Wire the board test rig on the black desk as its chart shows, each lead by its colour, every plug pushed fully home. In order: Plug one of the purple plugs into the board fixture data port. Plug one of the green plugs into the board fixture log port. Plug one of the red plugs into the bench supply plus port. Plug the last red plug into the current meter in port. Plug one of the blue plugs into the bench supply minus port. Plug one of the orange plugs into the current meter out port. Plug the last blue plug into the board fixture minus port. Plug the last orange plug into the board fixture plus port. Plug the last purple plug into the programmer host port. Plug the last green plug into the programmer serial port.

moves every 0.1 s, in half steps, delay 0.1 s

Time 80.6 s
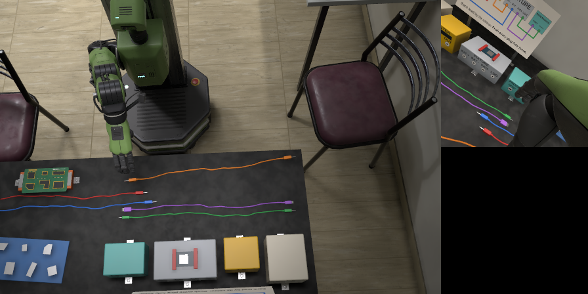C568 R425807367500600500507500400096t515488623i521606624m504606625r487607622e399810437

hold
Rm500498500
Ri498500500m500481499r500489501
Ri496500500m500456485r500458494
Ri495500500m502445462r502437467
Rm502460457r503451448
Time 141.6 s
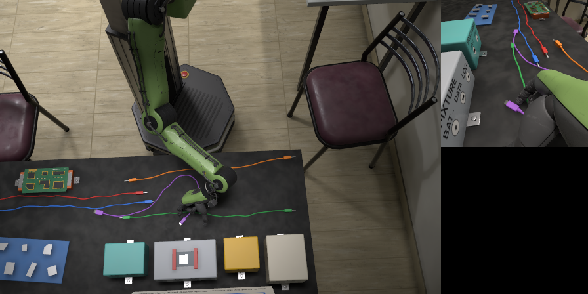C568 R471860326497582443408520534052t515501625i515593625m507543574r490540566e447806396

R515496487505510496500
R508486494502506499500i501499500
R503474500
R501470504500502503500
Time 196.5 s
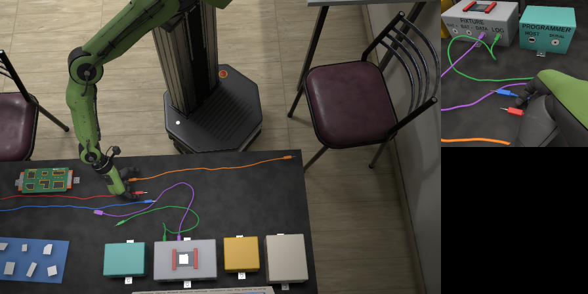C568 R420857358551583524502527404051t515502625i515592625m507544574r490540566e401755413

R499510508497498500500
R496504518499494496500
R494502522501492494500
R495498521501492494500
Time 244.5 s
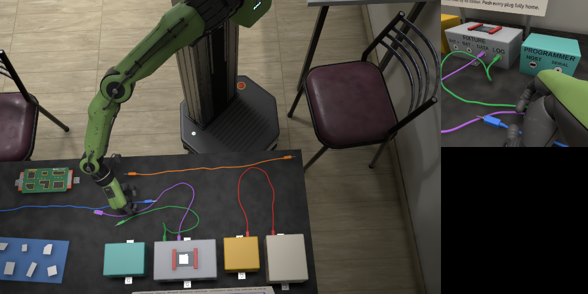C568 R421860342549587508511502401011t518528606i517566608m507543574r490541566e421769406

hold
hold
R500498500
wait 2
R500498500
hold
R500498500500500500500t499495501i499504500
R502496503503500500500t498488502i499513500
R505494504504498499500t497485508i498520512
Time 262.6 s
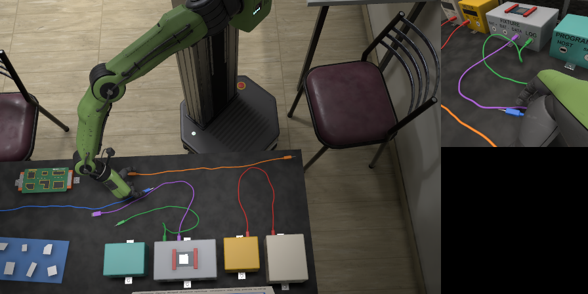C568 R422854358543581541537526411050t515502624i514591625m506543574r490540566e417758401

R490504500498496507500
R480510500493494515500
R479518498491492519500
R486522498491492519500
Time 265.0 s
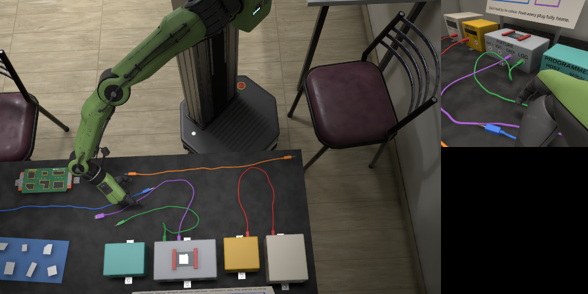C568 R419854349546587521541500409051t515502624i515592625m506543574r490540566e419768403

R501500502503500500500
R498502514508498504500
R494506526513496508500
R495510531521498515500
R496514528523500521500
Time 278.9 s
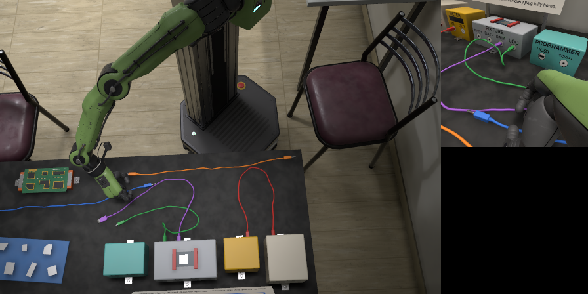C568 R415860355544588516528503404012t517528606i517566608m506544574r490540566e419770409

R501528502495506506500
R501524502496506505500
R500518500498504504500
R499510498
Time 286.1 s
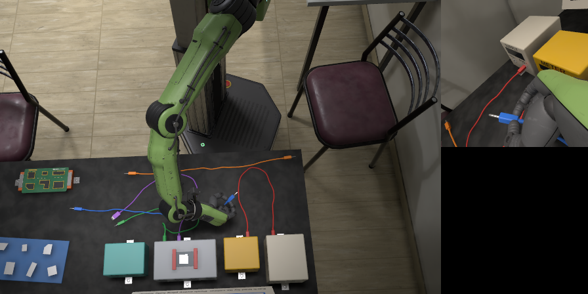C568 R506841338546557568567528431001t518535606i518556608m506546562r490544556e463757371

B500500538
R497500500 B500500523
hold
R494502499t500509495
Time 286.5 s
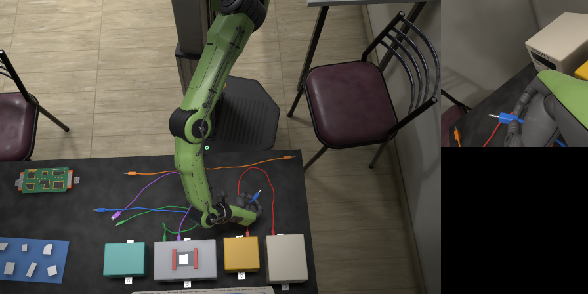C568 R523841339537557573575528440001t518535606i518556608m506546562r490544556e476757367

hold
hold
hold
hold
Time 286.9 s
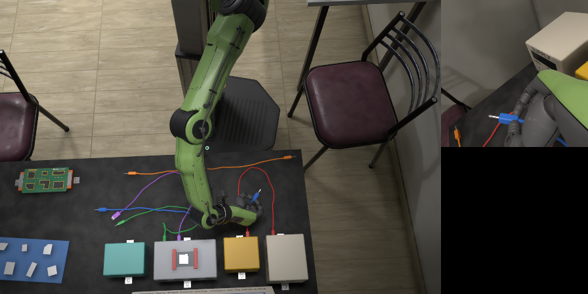C568 R523841339537557573575528440001t517535606i518556608m506546562r490544556e476758367

R518492504502498499500
R536484506506496498500
R550484508513502501500
R553490508520512503500
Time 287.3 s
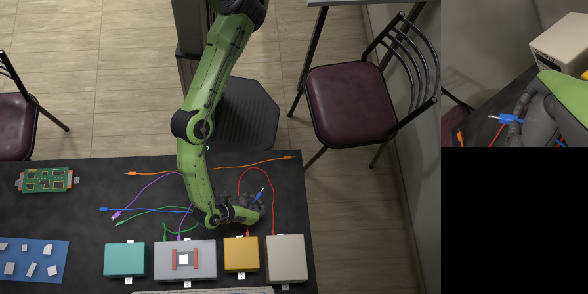C568 R526839340537555575576529441001t517535606i518556608m506546562r490544556e478757367

R548498507523520508500
R535504504525524511500
R527506503523526515500
R523508501523526518500
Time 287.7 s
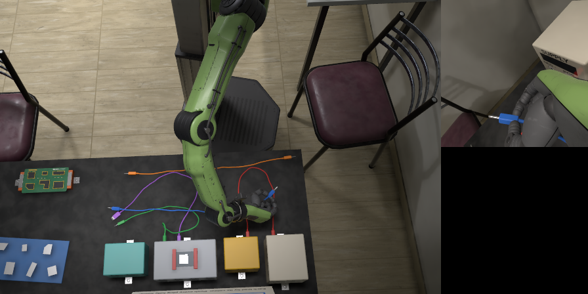C568 R536838341544545578567542438001t517535606i518556608m506546562r490544556e480756365

R520506500523526521500
R517508500523524521500
R519510499520526520500
R523514498514528519500
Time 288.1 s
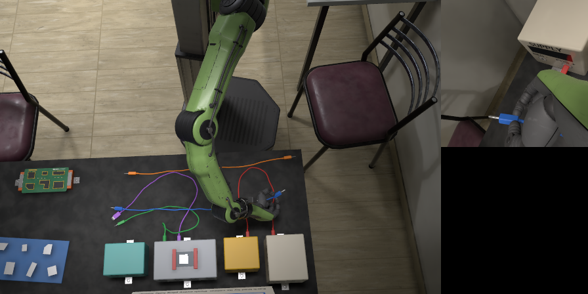C568 R541839342552539576548560436001t517535606i518556608m506546562r490544556e481753364

R534524495499528513500
R539532492486528508500
R534530485480522507500t500511495i502489493
R523524483478516511500t501513493i503487491
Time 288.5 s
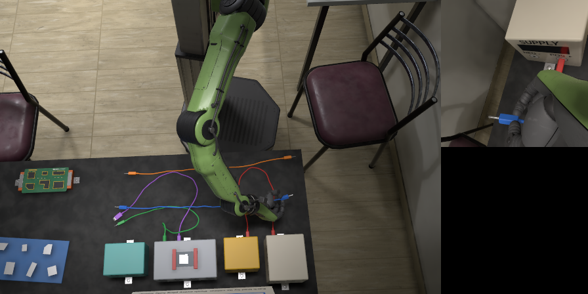C568 R548845340564544563526564428001t517535606i518556608m506546562r490544556e481752364

R517526500479512515500t501512494i503488492
R514530522479514518500t501510495i502490493
R510528530479516518500t501511495i502489493
R507522527479518518500
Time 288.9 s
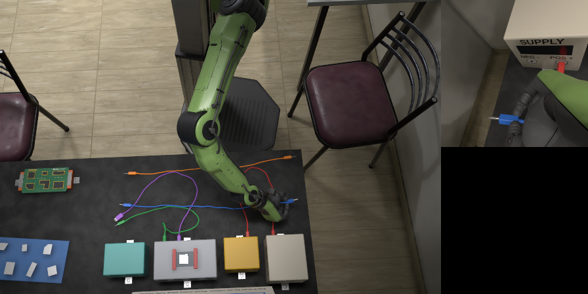C568 R551850339564558551514556418001t516535606i518556608m506546562r490544556e482752363

R505514516479520515500t501510495i502490493
R504506509478522514500
R501498502477524512500
R498492497477526509500
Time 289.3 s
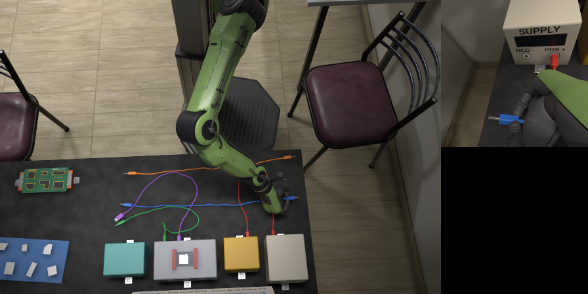C568 R553854343563571532496543410001t516535606i518556608m506546562r490544556e481752363

R496488488476528508500
R496484478476530505500
R496482474478532504500
R494480472480534503500
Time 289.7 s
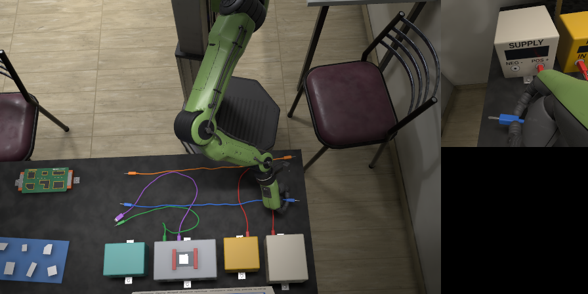C568 R552852339562578506475527407001t516535606i518556608m506546562r490544556e480755365

R495480469481536501500
R494482468481536501500
R492484469484536502500i502489493
R492484471486538501500
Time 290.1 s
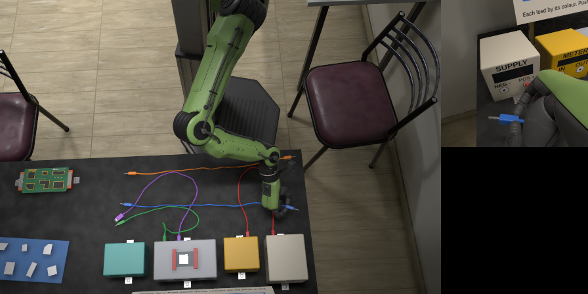C568 R550848332559578480452514413001t516535606i518556608m506546562r490544556e478763369

R492486476487538499500i502490493
R490488480492540499500i502489493
R491492484493540500500i502490493
R491494491494540499500
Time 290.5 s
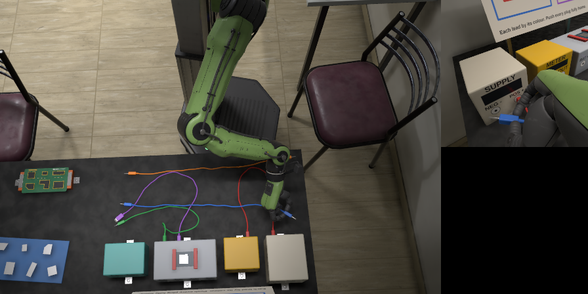C568 R548846326550576458430507429001t516535606i518556608m506546562r490544556e479773373

R493498498497540500500
R497502502500540500500
R504506512503538500500
R507510520506538501500
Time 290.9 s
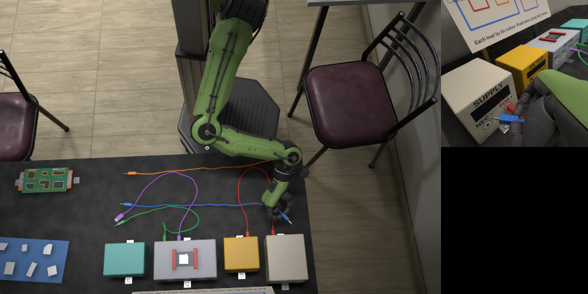C568 R546846325536575444413506451001t516535606i518556608m506546562r490544556e485784378

R513512528508538501500
R522514533511538502500
R531512542514538502500
R532512541515534504500t502510495i502490494
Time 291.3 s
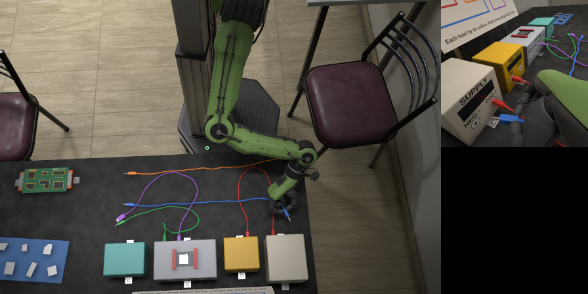C568 R549849331518579442402507481001t516535606i518556608m506546562r490544556e500796386

R518512511510524503500
R499512478502514503500
R496520464501510502500
R503530463506510501500
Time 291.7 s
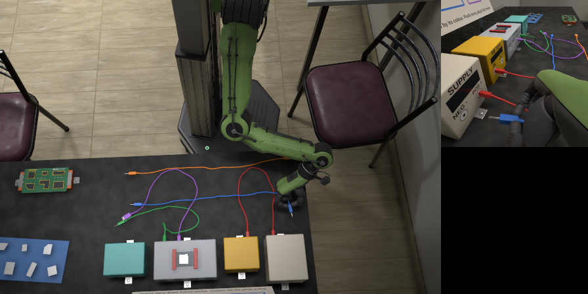C568 R551852332506583444400506497001t516535606i518556608m506546562r490544556e509798387

R508530470504508499500t502511494i502489493
R504524475503504498500t503514493i503487492
R499514486t503516492i503485491
Rt502511494i502489493r500500499
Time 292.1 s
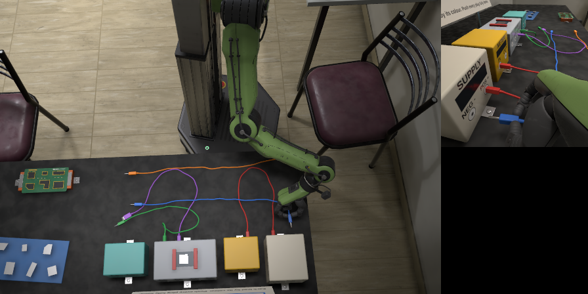C568 R552857326504584447400506502001t516535606i518556608m506546562r490544556e515798387

Rt502511495i502490494
hold
hold
hold
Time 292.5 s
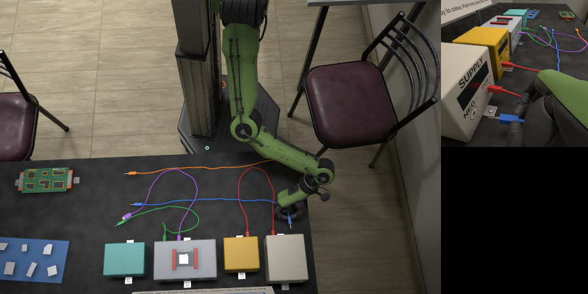C568 R552858325505584447400507502001t516535606i518556609m506546562r490544555e515798386

R500500500
R502500499
hold
hold
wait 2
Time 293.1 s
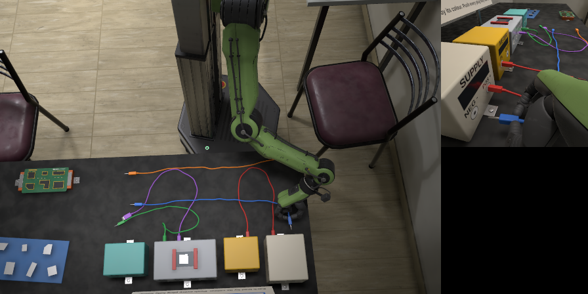C568 R552858325505584447400507502001t516535606i518556609m506546562r490544555e516798386

hold
hold
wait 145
R500506493500508500500
R498510484500516500500
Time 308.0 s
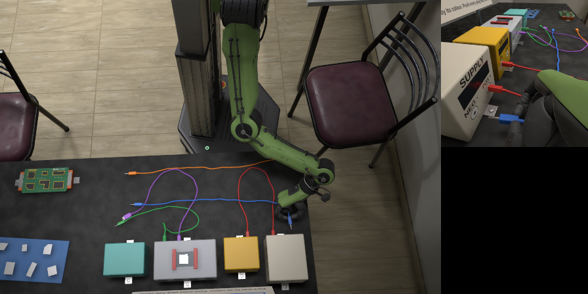C568 R552858325505584447400507502001t516535606i519556609m506546562r490544555e517798386

R499508476502516499500
R501504474
R501500484500504500500
hold
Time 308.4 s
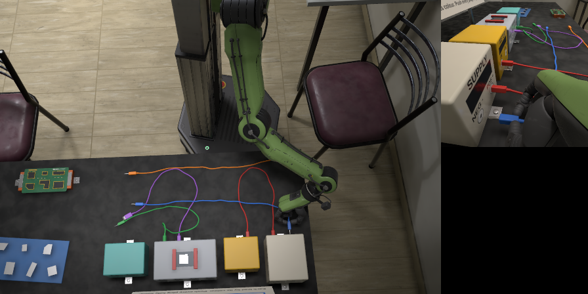C568 R552859321500585447401507511001t516535606i519556609m506546562r490544555e522796385

hold
hold
hold
hold
hold
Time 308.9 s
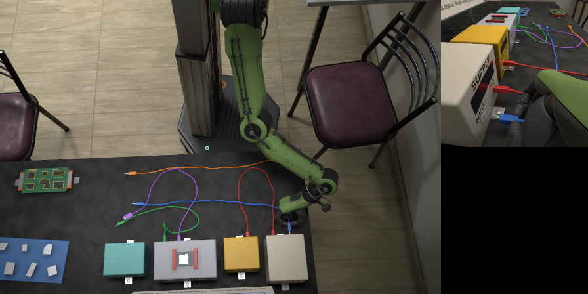C568 R552859320500585447401507512001t516535606i519556609m506546562r490544555e523796385

hold
R500500500500500500500
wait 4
R501498494499500498500
R500498490499498498500
R501498487499498498500
R500500490
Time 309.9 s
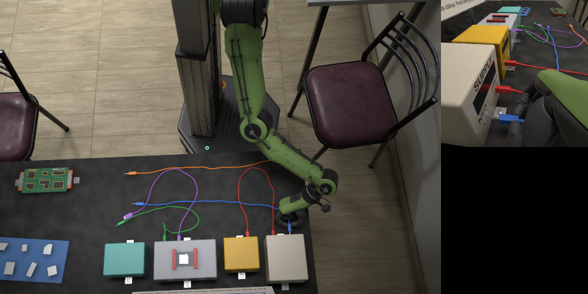C568 R552859319501585447401508511001t516535606i519556609m506546562r490544555e523796385

R500498493
hold
hold
R500500500
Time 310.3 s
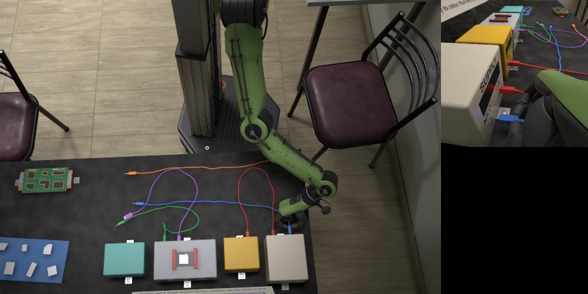C568 R552859318501584446401508510001t516535606i519556609m506546562r490544555e523795384

hold
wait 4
R502500496
R501502492
R502500489t502512494i502488493r500500501
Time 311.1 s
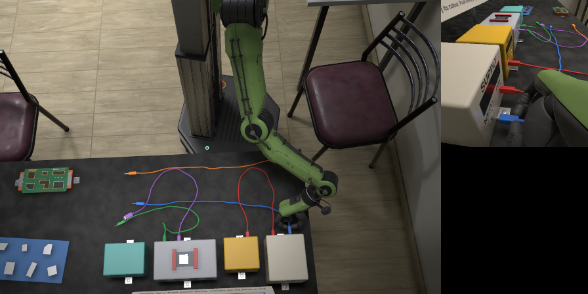C568 R552859317502585447401508511001t516535606i519556609m506546562r490544555e523795384

R501500487499500498500t503514493i503486492
R502498486t503515492i501485490
Rt504517490i500483488
R502500493502500499500t505519489i504481486
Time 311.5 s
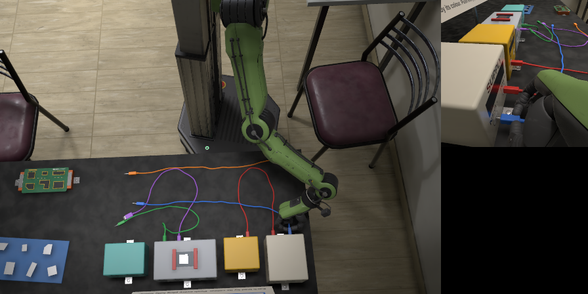C568 R552859316502584446401509511000t515536606i519557609m506546562r490544556e524794384

R504500492t505521487i504479484
R503498490
R503498490
R503498488
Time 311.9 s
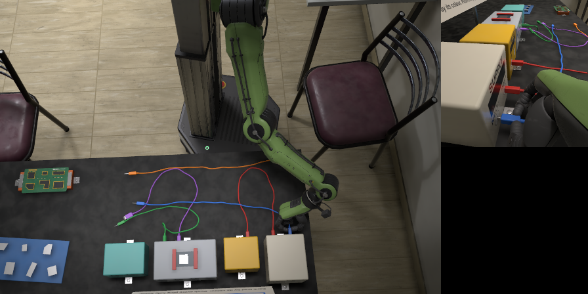C568 R552859315502585447401509511000t515536606i519557609m506546562r490544556e526794383

R505498486
R505498486499500498500
R505498484
R504498482
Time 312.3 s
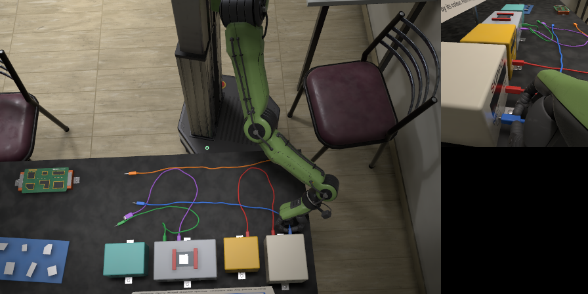C568 R552859315502585447401510511000t514536606i519557609m506546562r490544556e526793383

R504498482500498497500
R503498483
R504498485
hold
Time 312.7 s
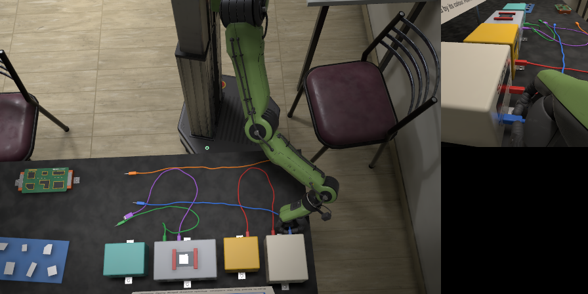C568 R552859313503585447401510511000t513536606i519557609m506546562r490544556e527793383

hold
hold
R504500495t507520488m500499501
R503502500500500500500t506514492i503485489m500499503r500499502
Rt505502499i501498495m500498507r500497506
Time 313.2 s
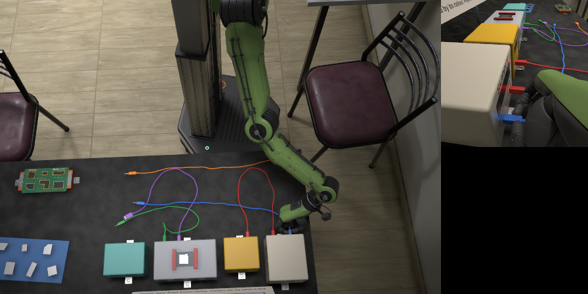C568 R552859313503585447401510511000t513536606i519557610m507545563r490544556e527793383

R504500502t504494501i499507498m500499506r500498506
R504486512500500503500t503491502i498508499m500499508r500498507
R506472525498498504500t501491502i498508500m500500506r500499505
R508470534499488506500t500496500i499504500
